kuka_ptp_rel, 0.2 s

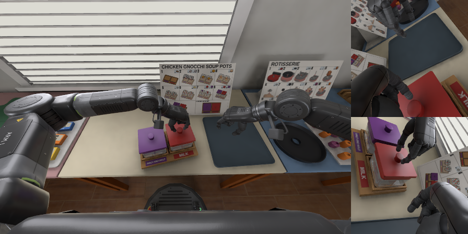R joints 90 80 -94 130 93 -49 -12, 345 -223 162, 0 0 -100, 50 87 0, 31, tips 15 15 125, 15 78 125, 7 44 74, -10 40 66, -21 39 60. L joints 81 33 -88 113 80 -51 4, 374 -25 132, -5 -4 -100, -23 97 -2, 19, tips 15 -23 124, 15 -70 125, 6 -44 64, -10 -42 58, -22 -41 52. Torso joints 303. Base. Head -1 50. Camera 85 -2 587, 62 -1 -79, -1 -100 0

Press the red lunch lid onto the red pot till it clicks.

R: PTP_REL {A1 0.07, A2 -0.06, A3 0.05, A4 0.04, A5 -0.02, A6 -0.09, A7 0.14}
R: GRIP(31.0)
L: PTP_REL {A1 3.02, A2 2.70, A3 2.88, A4 2.00, A5 4.76, A6 -3.03, A7 -0.78}
L: GRIP(29.1)
L: SET_thumb({thumb_x 0.0, thumb_y 0.1, thumb_z 0.1})
L: SET_index({index_x 0.0, index_y -1.4, index_z 0.1})
L: SET_middle({middle_x 0.0, middle_y -0.4, middle_z 3.9})
L: SET_ring({ring_x 0.1, ring_y -0.3, ring_z 3.0})
L: SET_little({little_x 0.9, little_y 1.0, little_z 3.3})
